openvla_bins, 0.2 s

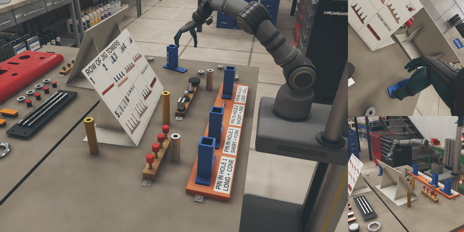R 57 -322 1396, 2 84 55, -100 -2 6, 66, tips 13 0 105, 18 78 105, 3 78 105. Base. Camera 1521, 0 -84 -54

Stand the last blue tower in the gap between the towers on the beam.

113 118 145 128 153 145 210 128 128 128 128 128 128 128 128 128 128 128 128
